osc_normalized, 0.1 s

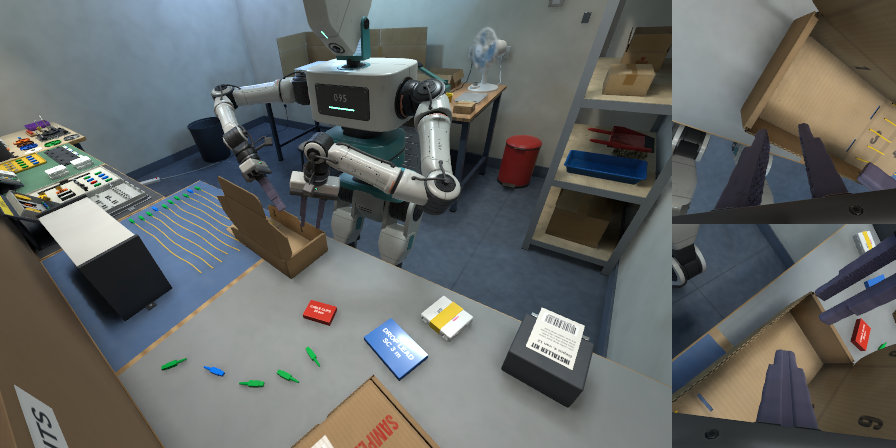R 405 -78 128, 7 66 -74, 71 49 51, 0. L 406 49 115, 4 -28 -96, 59 -77 25, 34. Base. Camera 900 610 660, -58 -54 -60, -62 78 -11

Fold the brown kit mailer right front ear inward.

[-0.058, -0.076, 0.003, 0.012, 0.089, -0.100, 0.38, -0.032, -0.053, -0.016, -0.114, 0.133, 0.193, 0.47, 0.000, 0.000, 0.000]
